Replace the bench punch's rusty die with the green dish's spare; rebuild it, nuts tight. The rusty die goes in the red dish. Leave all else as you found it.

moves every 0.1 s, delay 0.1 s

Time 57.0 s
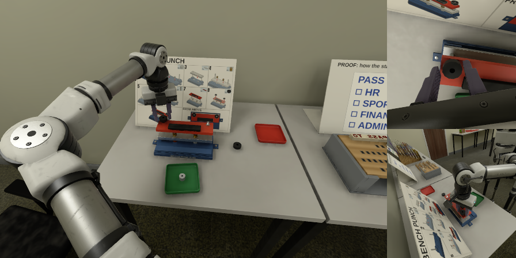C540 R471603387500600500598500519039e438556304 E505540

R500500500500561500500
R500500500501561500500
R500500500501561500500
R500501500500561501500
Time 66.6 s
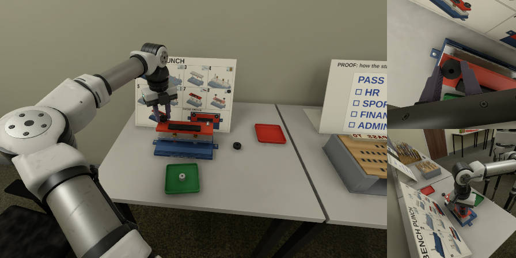C540 R471603387500600500580500560031e439551303 E505540

R499498500500439500500e500498499
R499498500500439500500
R499499500500442500500e499504501
R499499500500463500500
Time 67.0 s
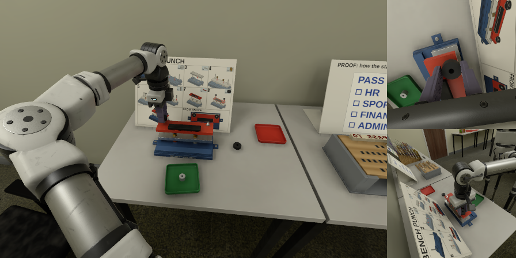C540 R471603387500600500504500600031e440548303 E505540

R499499500500486500500
hold
hold
R500491500500501500500
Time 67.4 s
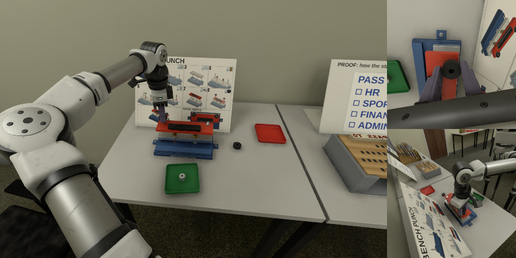C540 R471602387500600500482500598031e440549303 E505540

R499482498500504500500
R496481487500514500500
R493488473500527500500e483499479
R489499461500541500500e473507469
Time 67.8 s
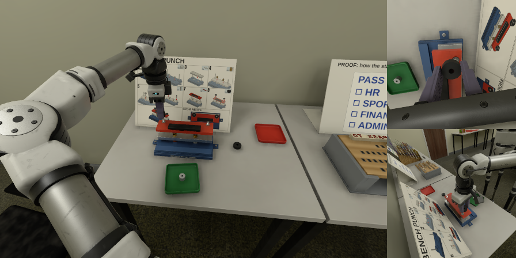C540 R470596383500600500496500600031e439547301 E505540

R487510454500551500500
R487519454500556500500
R488525458500558500500
R490532463499558500500
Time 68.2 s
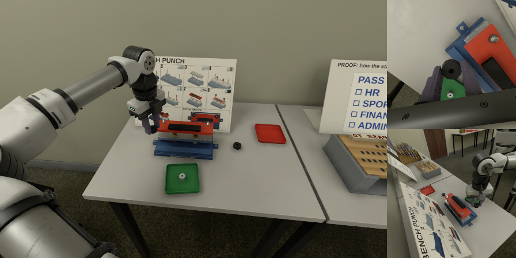C540 R465601365500600501565500576031e427551286 E505540

R491538468499557501500
R493543476500552501500
R496544484500544500500
R498535492500529500500
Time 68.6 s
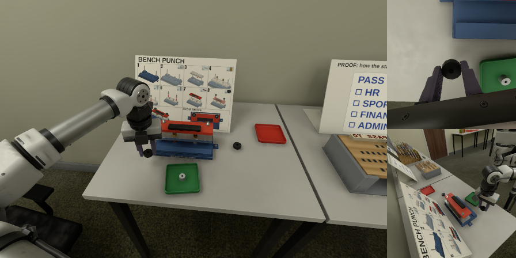C540 R462618353499600500600500508031e419564275 E505540

R500523497500514500500
R500513499500505500500
R500507500500501500515
R500503500
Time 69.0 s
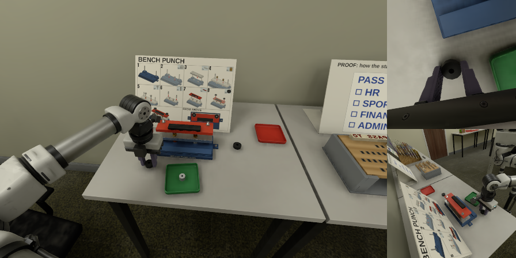C540 R462627351500600500599500487031e417571273 E505540

hold
hold
hold
hold
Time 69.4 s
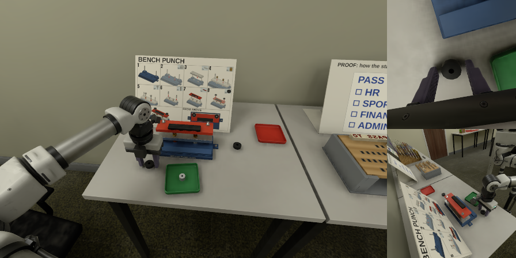C540 R462627351500600500599500488046e417571273 E505540

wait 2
R500490500500500500528
R501478501500503500500
R506466506500515500500
R513459513500530500500e508487518
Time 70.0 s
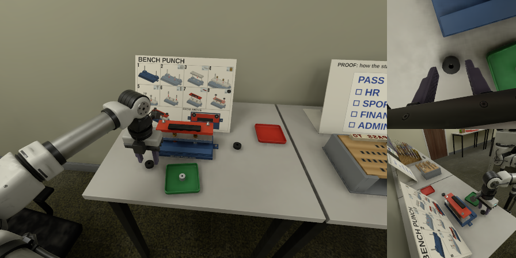C540 R462621352500600500599500484046e417569273 E505540

R522459522500542500500e515488533
R530464528500548501500e520485539
R535472533500551501500e525477540
R537478535500552500500e528482541
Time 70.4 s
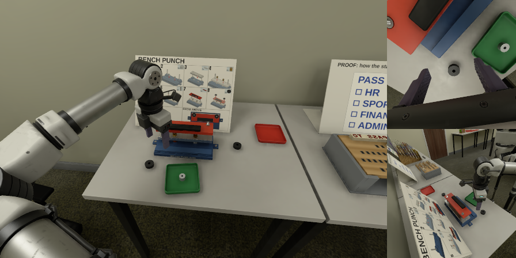C540 R472605362500600500571500429074e423563285 E505540

R539484536500551500500
R538491536500547500500
R531501530501536500500
R522510521501524500500
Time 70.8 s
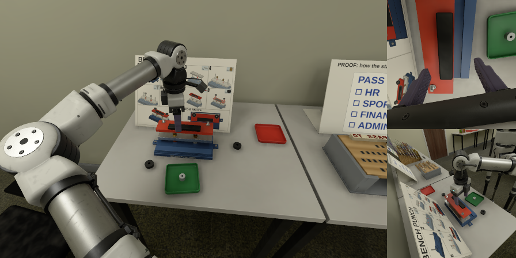C540 R488599377500600500507500400074e436559303 E505540

R511517510501512500500
R503521504
R500519500500501500500
R500513500500500500471
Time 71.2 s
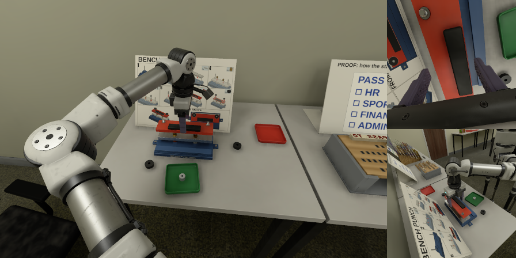C540 R492606381500600500492500400074e440562309 E505540

R500506500
hold
hold
hold
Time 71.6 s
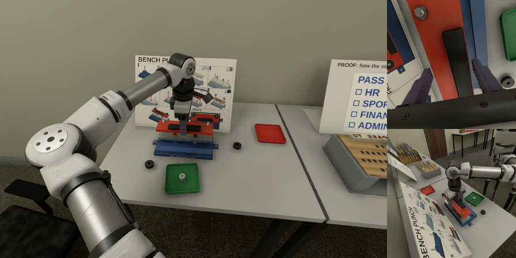C540 R492609381500600500492500400059e440564309 E505540

hold
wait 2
R500491500
R500481500
R501473499
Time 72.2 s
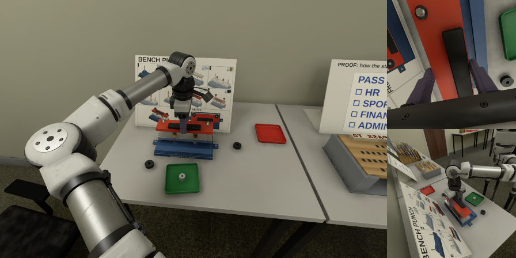C540 R492607381500600500492500400058e440563309 E505540

R503473498
R512483491
R523494482
R533505474
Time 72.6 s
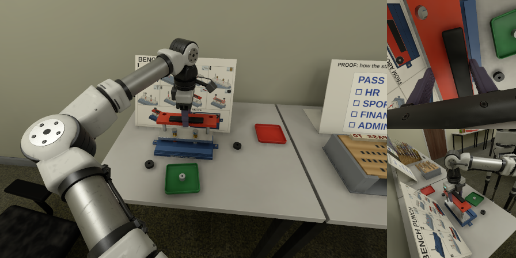C540 R495599378500600500492500400058e441559309 E505540

R540512469
R543518467
R542520467
R541522468
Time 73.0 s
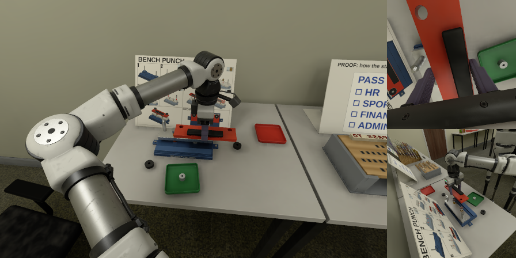C540 R512605366500600501492501400058e442559310 E505540

R541523468
R541526469
R539527470
R533527474
